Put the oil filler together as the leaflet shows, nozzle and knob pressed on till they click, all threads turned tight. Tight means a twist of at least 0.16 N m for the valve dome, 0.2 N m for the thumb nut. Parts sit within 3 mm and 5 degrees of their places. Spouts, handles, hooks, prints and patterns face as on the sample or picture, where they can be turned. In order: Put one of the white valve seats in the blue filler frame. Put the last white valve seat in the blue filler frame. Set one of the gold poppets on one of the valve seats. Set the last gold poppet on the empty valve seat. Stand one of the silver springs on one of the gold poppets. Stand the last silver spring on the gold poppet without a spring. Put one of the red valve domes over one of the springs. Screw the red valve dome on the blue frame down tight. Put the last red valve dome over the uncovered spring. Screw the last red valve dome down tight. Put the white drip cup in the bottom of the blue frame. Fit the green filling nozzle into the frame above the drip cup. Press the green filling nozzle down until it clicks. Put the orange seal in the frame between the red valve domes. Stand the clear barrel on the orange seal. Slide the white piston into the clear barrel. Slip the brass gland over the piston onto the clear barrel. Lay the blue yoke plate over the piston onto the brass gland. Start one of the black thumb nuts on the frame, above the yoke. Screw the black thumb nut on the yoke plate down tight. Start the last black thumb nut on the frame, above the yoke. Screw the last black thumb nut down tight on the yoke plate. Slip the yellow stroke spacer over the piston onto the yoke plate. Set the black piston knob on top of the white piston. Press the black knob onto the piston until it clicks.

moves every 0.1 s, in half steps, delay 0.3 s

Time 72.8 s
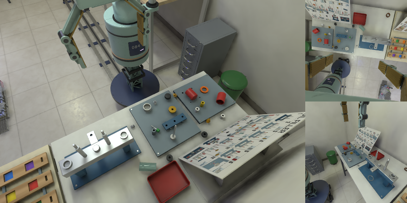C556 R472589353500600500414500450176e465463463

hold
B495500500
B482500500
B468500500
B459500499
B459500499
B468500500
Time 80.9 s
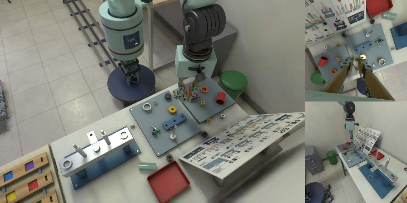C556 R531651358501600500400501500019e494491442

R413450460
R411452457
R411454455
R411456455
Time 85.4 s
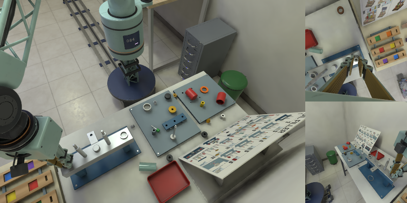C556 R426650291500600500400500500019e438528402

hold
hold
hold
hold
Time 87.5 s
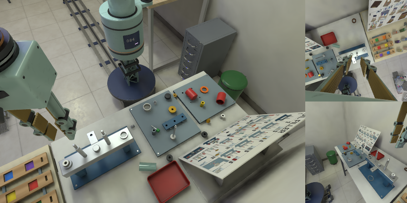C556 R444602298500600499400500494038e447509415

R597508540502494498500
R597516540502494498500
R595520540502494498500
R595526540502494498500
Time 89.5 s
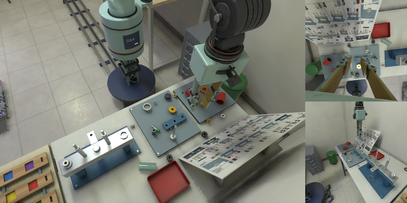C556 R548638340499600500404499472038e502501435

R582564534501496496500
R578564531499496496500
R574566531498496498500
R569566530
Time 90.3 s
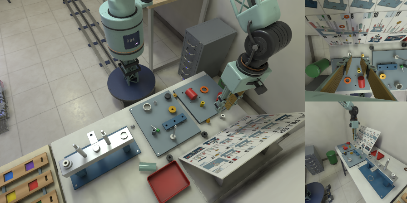C556 R581665354499600500406499467038e526515434

R510536503
R504524501
R500516500
hold
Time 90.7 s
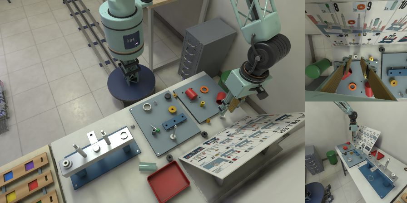C556 R587676356499600501406500466038e531521432

hold
hold
hold
R500508500
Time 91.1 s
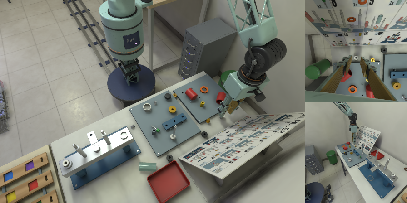C556 R587678356500600501406500466038e531522431

R500518500
R500528498
R500530498
R500524500
R500516500498500500500
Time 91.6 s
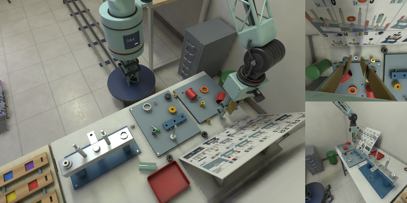C556 R587680356500600501406500466038e532524430

R500508500
hold
hold
hold
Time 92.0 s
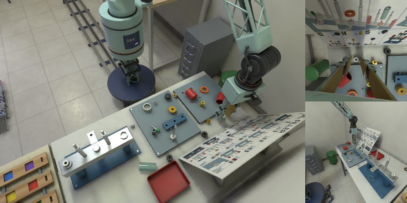C556 R587685356500600500406500466038e533526429

R500500500500500500473
hold
hold
hold
hold
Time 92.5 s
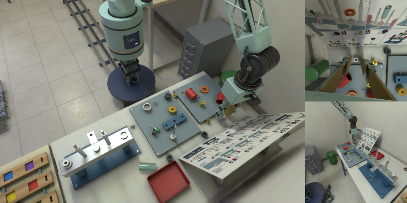C556 R587685356500600500406500466038e533526429

hold
R500496500
R500490500
R498480500
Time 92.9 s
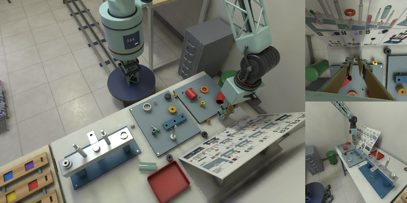C556 R587685356500600500406500466019e533526429

R494468497
R481456493
R461448487
R440446482
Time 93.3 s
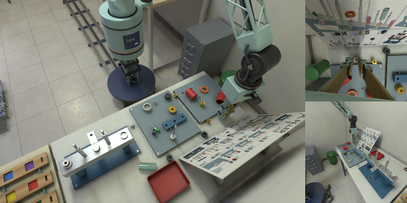C556 R587683356500600500406500466019e532525430

R425446475
R415450472
R411452470
R409456469
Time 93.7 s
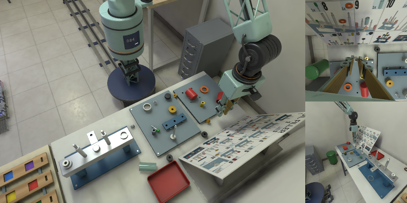C556 R577671352501600499406501466019e522515432

R407458469
R409462469
R409460469
R407462469
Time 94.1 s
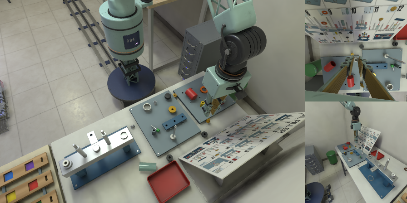C556 R557660346502600500406501466019e508507431

R405466469
R405466469
R405468469
R406470467
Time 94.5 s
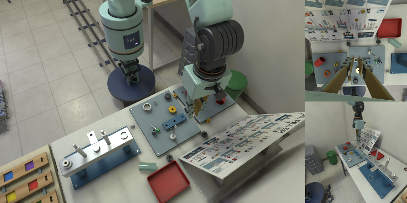C556 R536652339501600500406501466019e496502430

R406470467
R405472469
R403474468
R404478466
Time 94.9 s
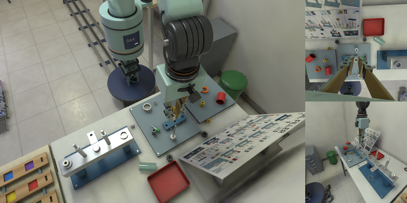C556 R518646333502600500406501466019e486500429

R405482469
R411488471
R419492473
R433500476
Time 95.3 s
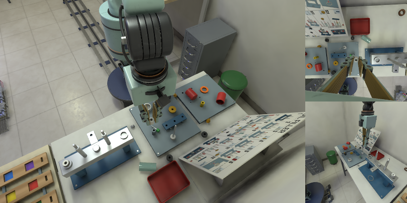C556 R494639325502600500406502466019e472499426

R446510482
R461520487
R479528491
R492530497
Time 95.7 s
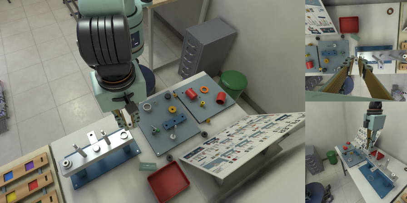C556 R479638320501600501406502466019e465500424

R498522500
R500510500
hold
hold
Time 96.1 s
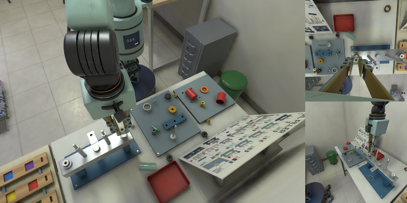C556 R473643318501600500406501466019e463503421

hold
R500502500
R500504500
R500508500
R500510500
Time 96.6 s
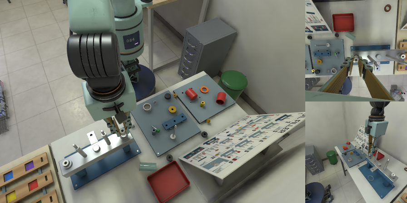C556 R473645318500600500406500466019e463504421

R500510500
R500510500
R500510500
R500512500
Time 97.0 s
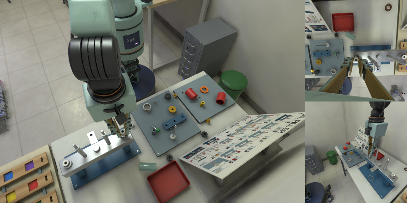C556 R473647317500600500406500466019e463504420

R500512500
R500512500
R500508500
hold
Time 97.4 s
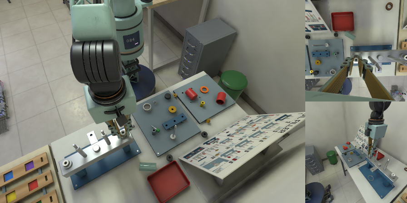C556 R473649318500600500406500466019e463505419

hold
R500500500500498500511
hold
hold
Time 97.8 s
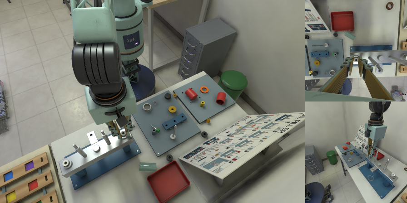C556 R473650318500600500406500466019e463506419

hold
hold
hold
R500494500
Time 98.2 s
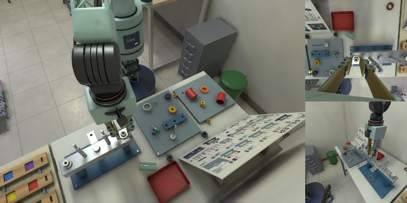C556 R473650318500600500406500465030e463506419

R500486500
R502474502500502500500
R505466505502506500500
R514466518502508500500
R524474532502512500500
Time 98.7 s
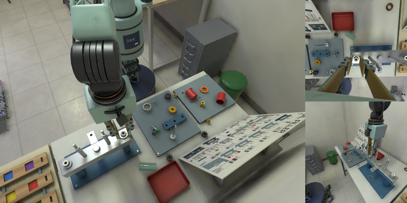C556 R473647318500600500406500466030e463504420

R536484547502518500500
R545496557504522499500
R550504561504526499500
R550510561504532499500
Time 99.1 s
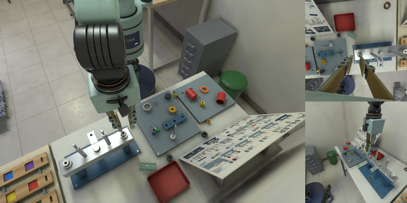C556 R477642323500600500404500473030e464500424

R548512561506534499500
R545514557506534497500
R543516554506534497500
R541516554506534497500
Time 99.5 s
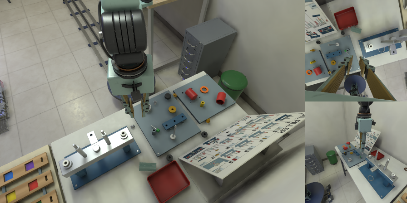C556 R489643338501600502400501498030e471493433

R541520552506534497500
R539520550506534497500
R539520550506534497500
R539520550505534497500
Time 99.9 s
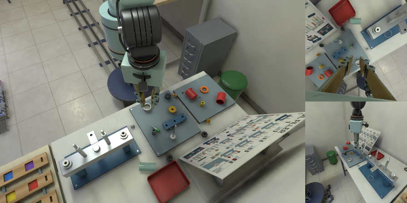C556 R497647349503600504402502522030e474491436

R539522550505534497500
R539524550506536497500
R539528550506534497500
R543528552505534497500
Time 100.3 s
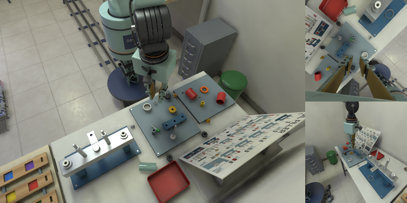C556 R507652361506600506413503550030e479488440

R543530556504534499500
R543534554506532497500
R541540552505528497500
R540542548505526497500
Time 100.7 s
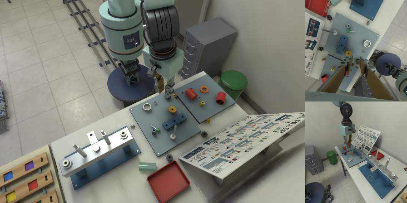C556 R516658373509599506430502572030e484487443

R534544543504520499500
R526546532502516498500
R517542521502510498500
R511534512502506498500
